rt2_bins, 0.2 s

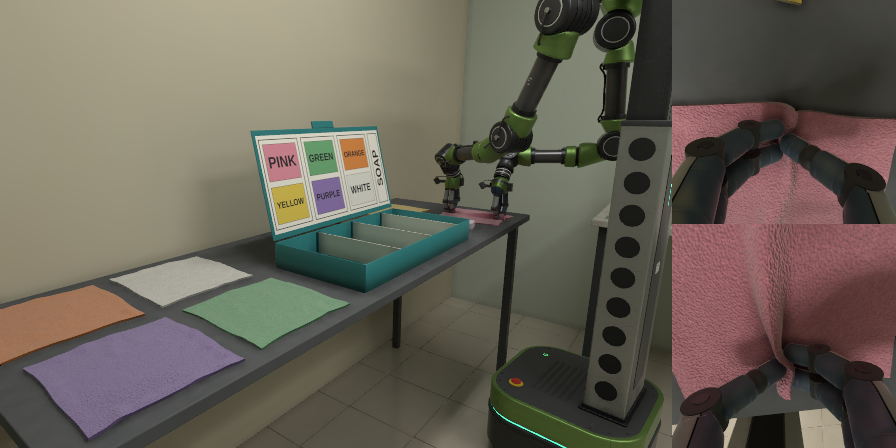R 357 -58 18, 0 -2 -100, 8 -100 2, 0, tips 0 -6 141, 12 8 144, -12 9 144. L 549 -43 20, 0 2 -100, 8 -100 -2, 0, tips 0 5 141, 12 -8 144, -12 -7 144. Base. Camera -414 1591 399, 69 -69 -23, -71 -71 0

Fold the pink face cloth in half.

0 128 128 135 128 128 128 255 128 128 128 128 128 128 128 128 128 128 128 134 128 128 128 255 128 128 128 128 128 128 128 128 128 128 128 128
